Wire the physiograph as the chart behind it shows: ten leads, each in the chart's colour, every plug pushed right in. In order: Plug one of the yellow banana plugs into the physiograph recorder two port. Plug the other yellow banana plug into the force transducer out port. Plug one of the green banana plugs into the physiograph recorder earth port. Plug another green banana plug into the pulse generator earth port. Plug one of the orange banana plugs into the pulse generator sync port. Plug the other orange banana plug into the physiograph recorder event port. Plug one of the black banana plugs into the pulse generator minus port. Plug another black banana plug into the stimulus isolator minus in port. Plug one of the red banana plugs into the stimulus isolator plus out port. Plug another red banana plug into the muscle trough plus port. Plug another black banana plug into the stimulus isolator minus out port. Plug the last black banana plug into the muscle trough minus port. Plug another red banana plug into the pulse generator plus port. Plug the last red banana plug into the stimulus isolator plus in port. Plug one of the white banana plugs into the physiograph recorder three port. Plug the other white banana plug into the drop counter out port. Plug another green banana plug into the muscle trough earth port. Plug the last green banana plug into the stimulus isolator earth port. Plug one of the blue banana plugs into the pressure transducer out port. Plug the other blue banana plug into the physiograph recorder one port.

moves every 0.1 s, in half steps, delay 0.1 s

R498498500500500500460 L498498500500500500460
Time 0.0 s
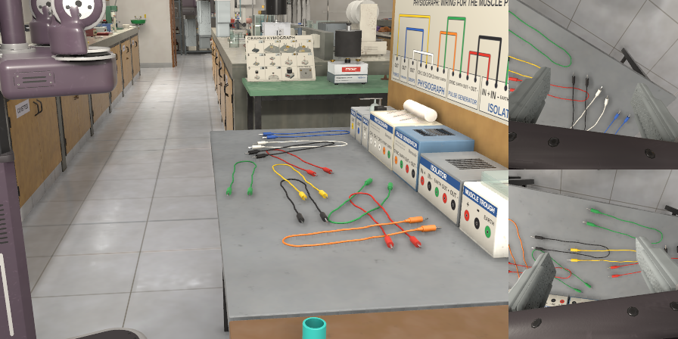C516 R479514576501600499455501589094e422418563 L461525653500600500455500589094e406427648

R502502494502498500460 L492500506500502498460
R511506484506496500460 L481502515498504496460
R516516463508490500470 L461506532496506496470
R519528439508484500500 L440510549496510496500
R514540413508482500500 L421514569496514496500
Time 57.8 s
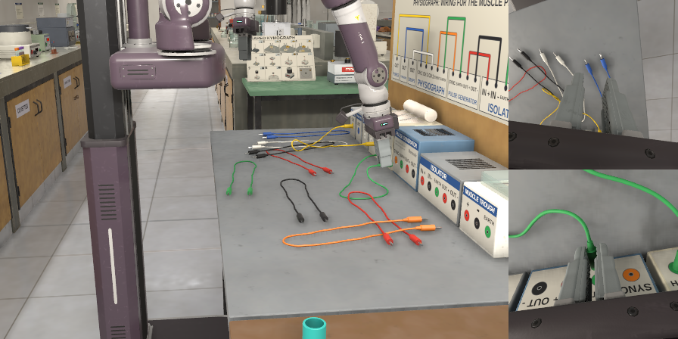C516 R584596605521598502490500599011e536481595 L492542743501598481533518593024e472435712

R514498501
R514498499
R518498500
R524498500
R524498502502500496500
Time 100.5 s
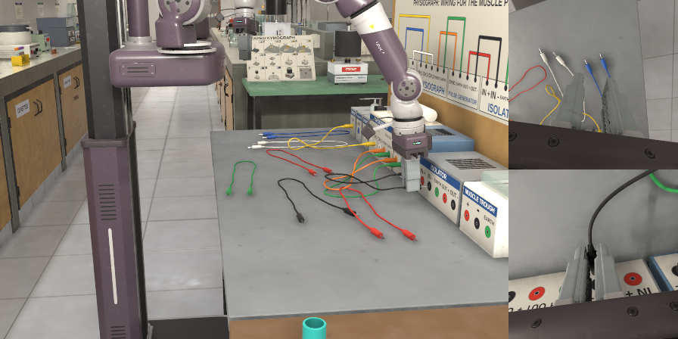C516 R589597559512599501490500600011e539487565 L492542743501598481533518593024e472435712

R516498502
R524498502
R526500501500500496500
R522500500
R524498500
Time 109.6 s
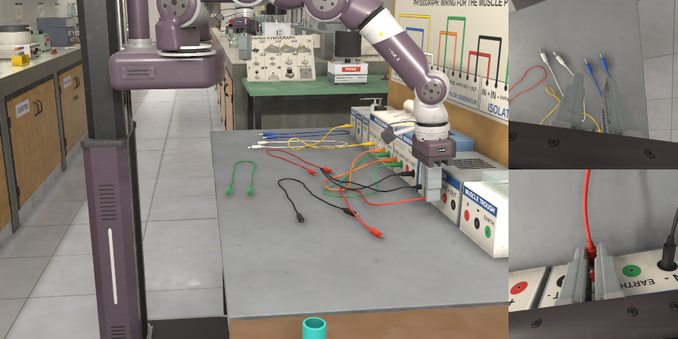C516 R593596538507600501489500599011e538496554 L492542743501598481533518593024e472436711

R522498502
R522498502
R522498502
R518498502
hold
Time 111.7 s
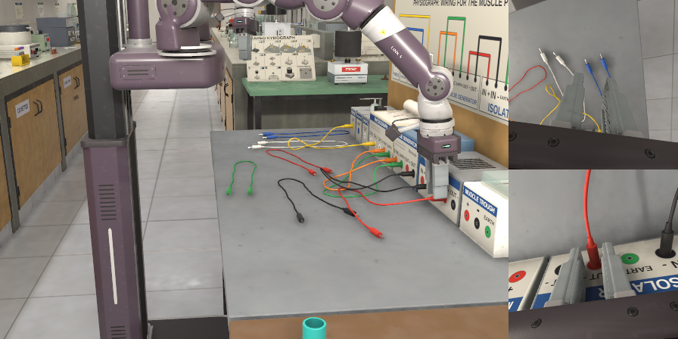C516 R594591540510599501490500599023e537489555 L492542743501598481533518593024e472436711

R461452575500510498500
R452472604500524498500
R450488618500548498500
R450494622500568498500
R448500620500576498500
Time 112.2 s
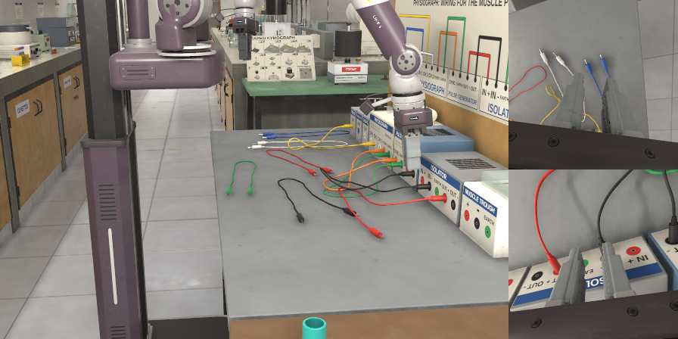C516 R585584563513599497515501599023e534471571 L492542743501598481533518593024e472436711

R446502619500578498500
R446504619498578498500
R446506617498578500500
R449506612498578498500
R454506598498574498500
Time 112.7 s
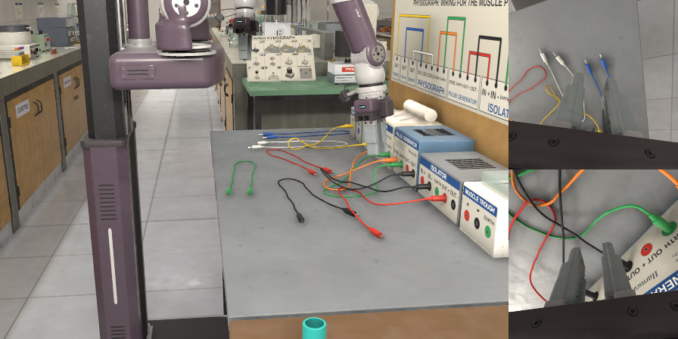C516 R570585597510599486580500560023e528470595 L492542743501598481533518593024e472436711

R465504569500556500500
R476504542500536500500
R488502521502518500500
hold
hold
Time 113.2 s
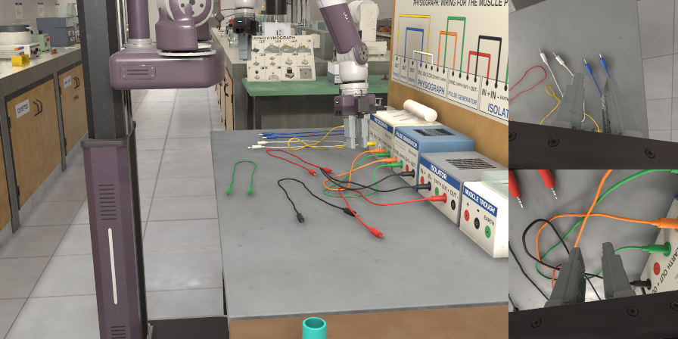C516 R565586608506598483594500533023e526472603 L492542743501598481533518593024e472436711

R498498498500500500500
hold
hold
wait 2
R498500496
hold
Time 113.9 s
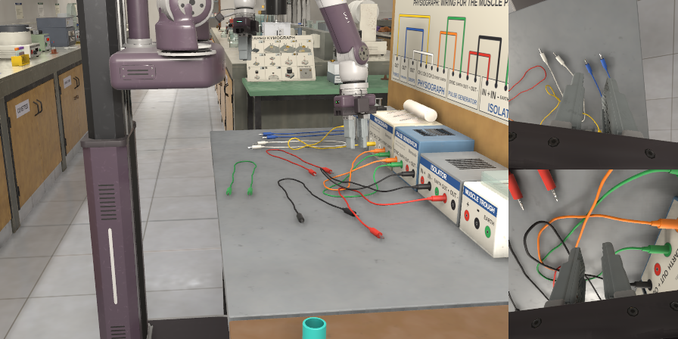C516 R566586608506598483594500533023e526472603 L492542743501598481533518593024e472436711

hold
hold
B500498500
B498491500
B496480501
R499498492 B495470501
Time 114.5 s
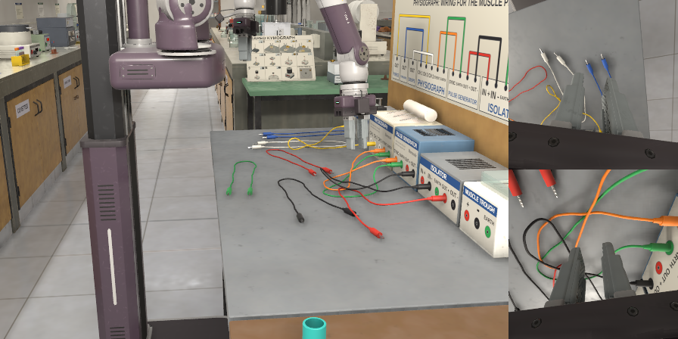C516 R565586605506598483594500533023e526472599 L492543740501598480533518593024e471435707

B493460501
B491452501
B490445501
B489439501
B488434501
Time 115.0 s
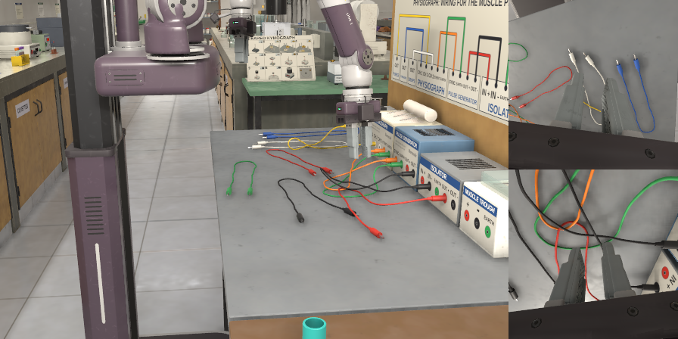C516 R563586578506598483594500534023e524472573 L489542713501598481532518593024e469435680

B488433502
B488432502
B488432502
B488435501
B489440501
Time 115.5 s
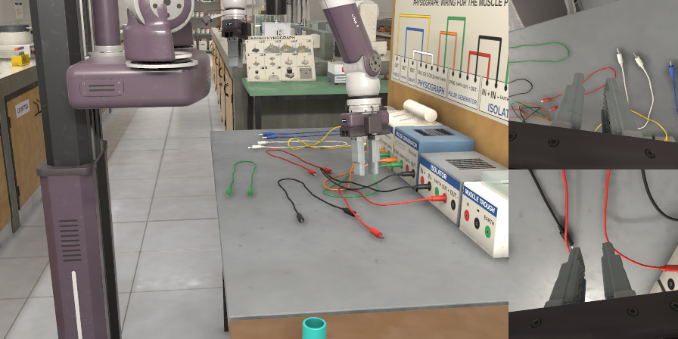C516 R561586543506598484594500534023e521472537 L486542677501598481532518593024e466436645

B490446501
B492452501
B493461501
B495471501
B497481500
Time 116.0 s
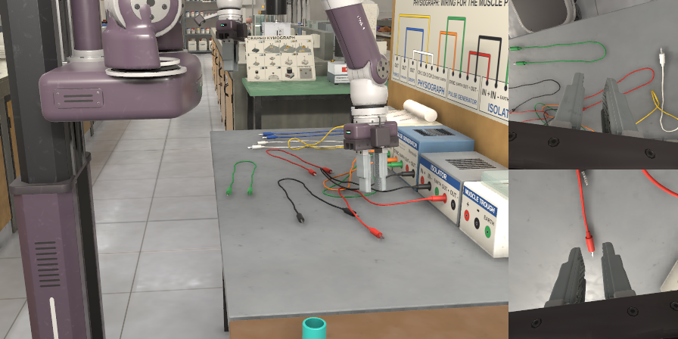C516 R559586519506599484594500534023e519472514 L484542653501598481531517593024e464436621

hold
hold
hold
hold
hold
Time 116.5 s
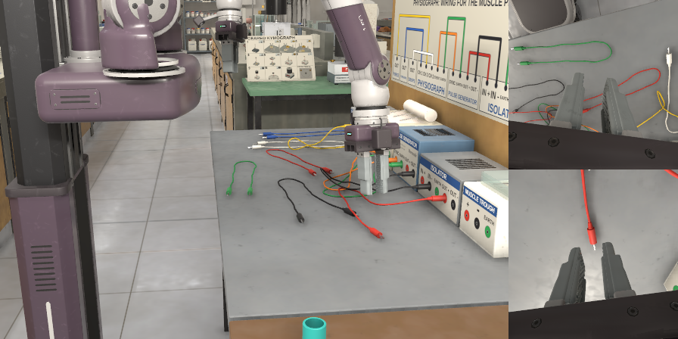C516 R559586518506598483594500534023e519472512 L484542652501598481532518593024e464436619

hold
hold
hold
hold
R499516492504502500500
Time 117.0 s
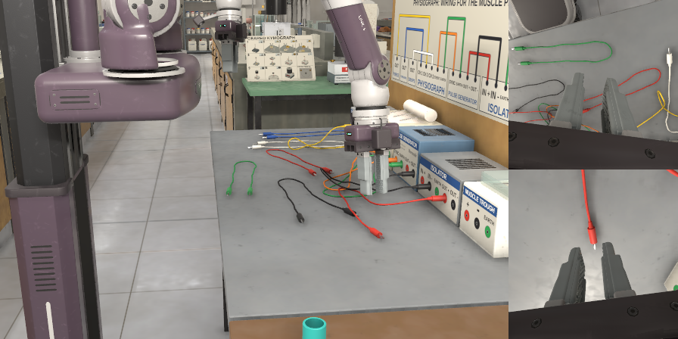C516 R559586518506598483594500534023e519472512 L484542652501598481532518593024e464436619

R502536486508502503500
R502554484508502503500
R502562486508502501500
R501558488506502501500
R499548492504502500500
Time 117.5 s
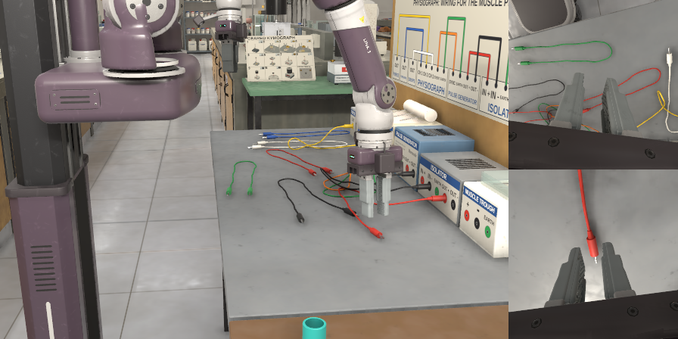C516 R560600514503599489595500533023e524483509 L484542652501598481532518593024e464436619

R498532496
R498518498
R498508498
hold
hold
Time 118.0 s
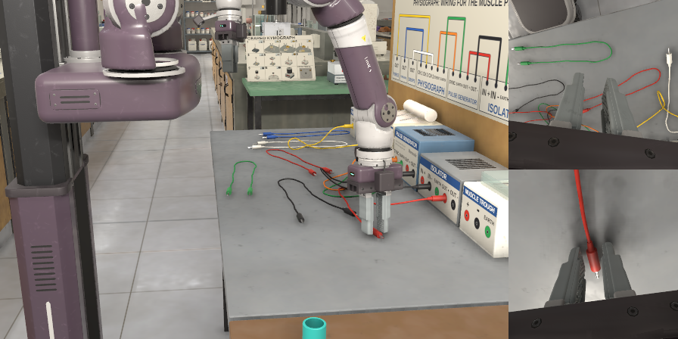C516 R560605514503599490595500532023e525487509 L484542652501598481531518593024e464436619

R500498500
R500498500500500500477
hold
R498498498
hold
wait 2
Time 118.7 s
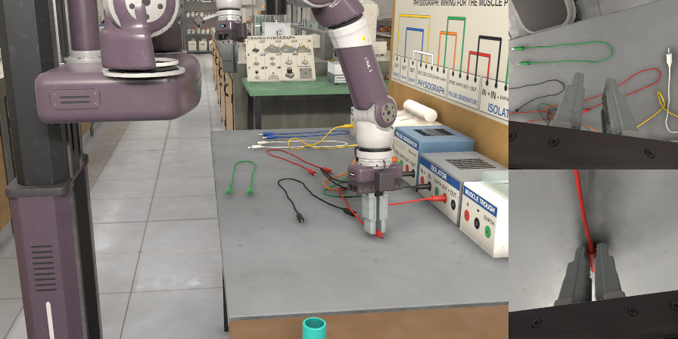C516 R560605514503599490595500532011e525487509 L484542652501598481531518593024e464436619

R500490498
R502480498500498500500
R508464497500486500500
R515450494500468500500
R531442491500440500500
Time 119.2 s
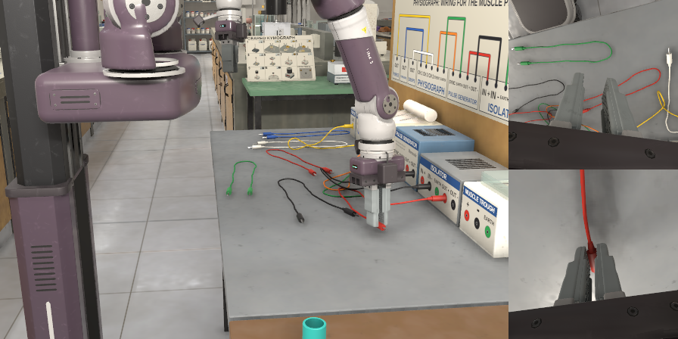C516 R562598514505599490590500543011e524481508 L484542652501598481531518593024e464436619

R547446489500416500500
R562458487500404500500
R572472486500402500500
R574492490500402500500
R573508496502404498500
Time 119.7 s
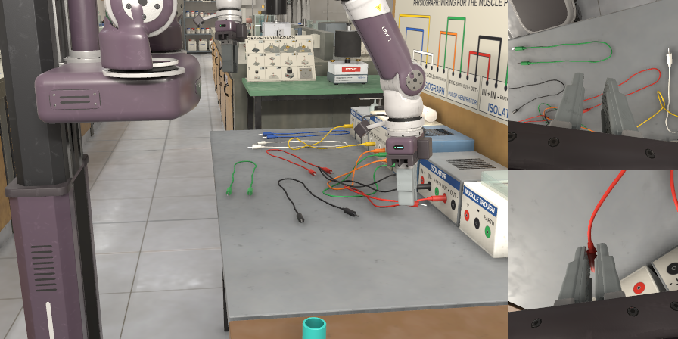C516 R578589511510599497529500596011e528479503 L484542652501598481531518593024e464436619

R559522498502426498500
R544526501500452498500
R526522501500476498500
R514514502
R506506499
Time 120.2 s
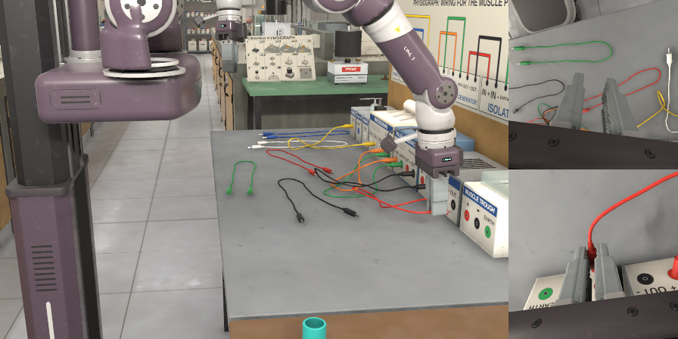C516 R589594511510599501489500599011e532491501 L484542652501598481532518593024e464436619

hold
R498498498500500498500
hold
hold
R510504501500500502500
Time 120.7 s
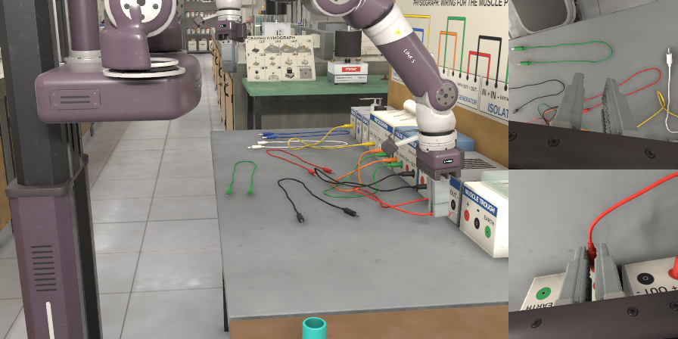C516 R589595511511599501490500599011e532491501 L484542652501598481531518593024e464436619

R522508502
R520506502500500502500
R512502499
R508498499
R508498499
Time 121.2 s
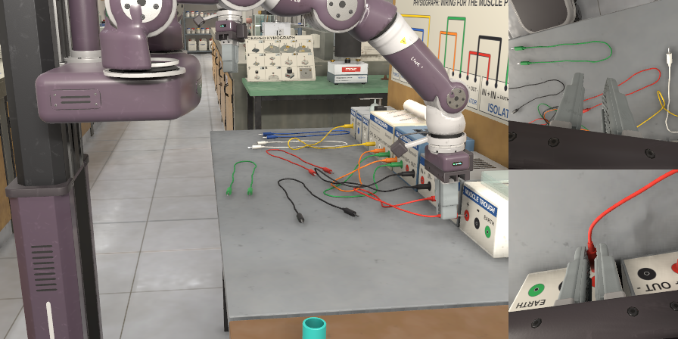C516 R594596512510600501490500599011e533498501 L484542652501598481532518593024e464436619

R514498502
R518498500
R522498502
R522498502502498496500
R520498502
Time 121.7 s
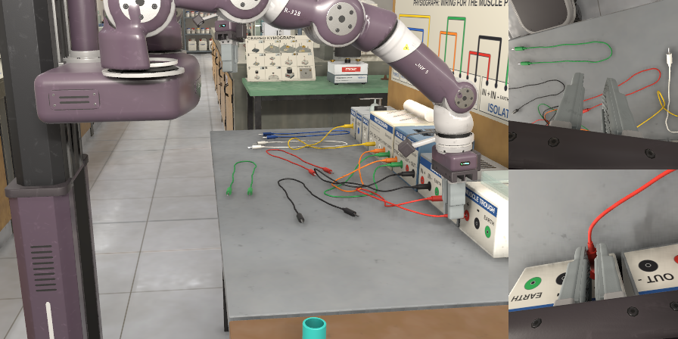C516 R597596512509600501490500599011e533504500 L483542652501598481532518593024e464436619

R520498502501500494500
R522498502501500494500
hold
R516496502
R514496502
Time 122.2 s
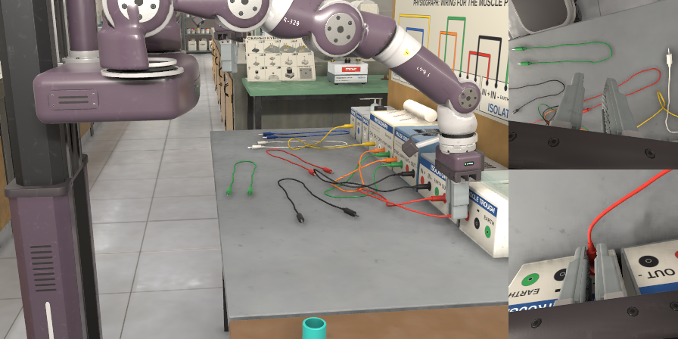C516 R598596512509600501490500599011e533508500 L483542652501598481532518593024e464436619

R508496503
R500496502
hold
R498496502
hold
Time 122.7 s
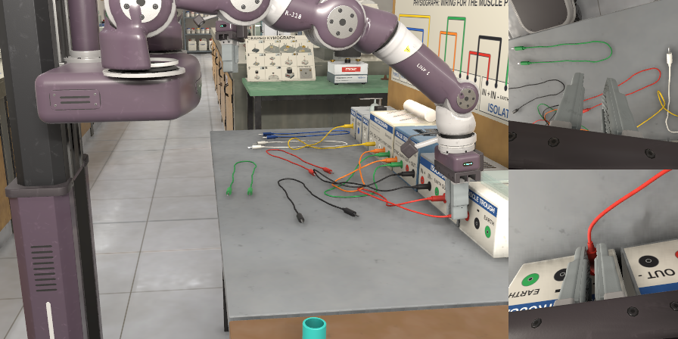C516 R598596512511599501490500599011e533504501 L484542652501598481531518593024e464436619

hold
R500496502502500500512
hold
R498496500500498500500
hold
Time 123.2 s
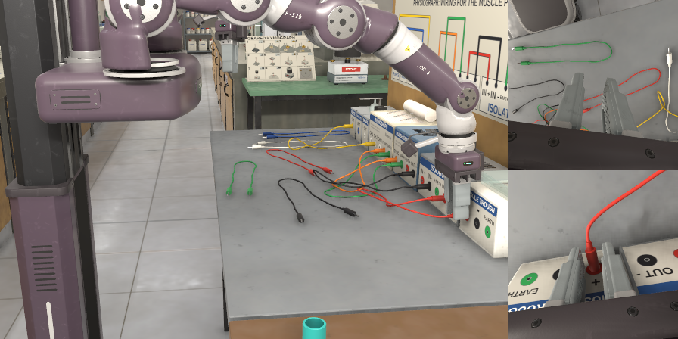C516 R598596513510599501490500599023e533504501 L484542652501598481531518593024e464436619

R498496498
R496486498500500498500
R490472499
R475452507500500496500
R458440517500502496500
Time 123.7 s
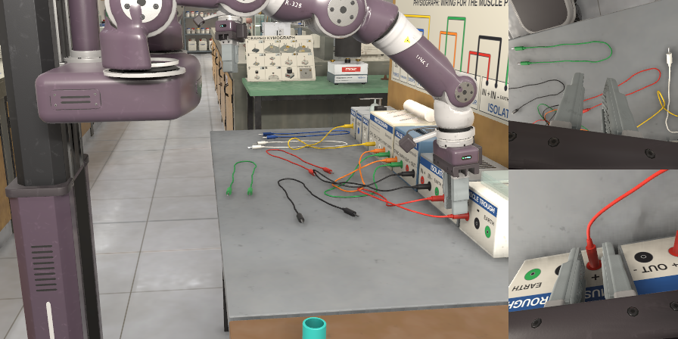C516 R596591513512599501489500599023e533495501 L484542652501598481531518593024e464436619

R431448539500514498500
R409472558500528500500
R398488569500552498500
R395496571498574498500
R396502569498584500500
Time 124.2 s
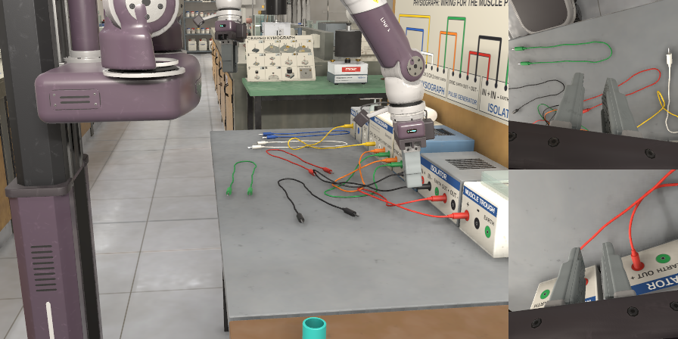C516 R574584529516599496525500597023e523475513 L483542652501598481531518593024e464436619

R396506567498586500500
R403506562498586500500
R411506555498582500500
R433506539500564500500
R459504524500540500500
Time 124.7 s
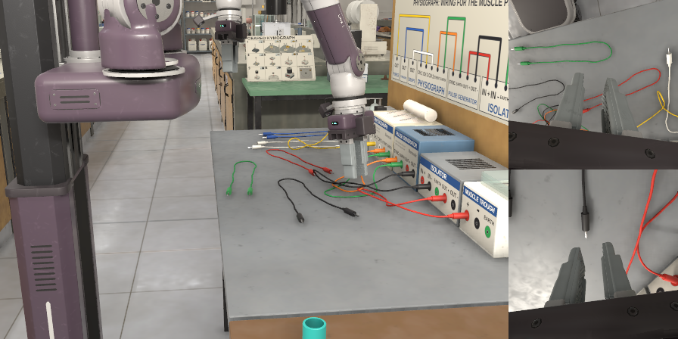C516 R551585545510598485584500553023e512473527 L483542652501598481532518593024e464436619

R481502510500520500500
hold
hold
R498498498
R498500498
R500516496
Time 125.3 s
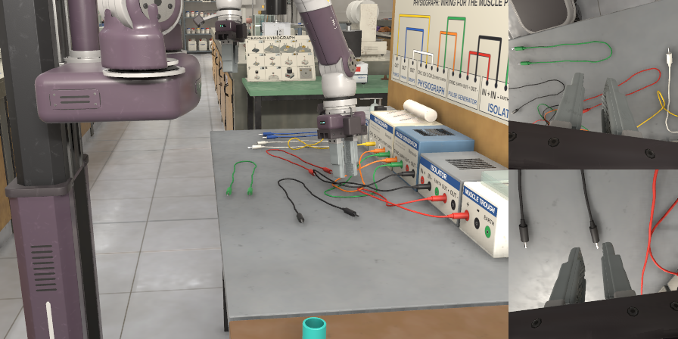C516 R549586546509598485587500549023e511474529 L484542652501598481532518593024e464436619

R503538494
R505556491500498500500
R507564489
R505562489
R503550490
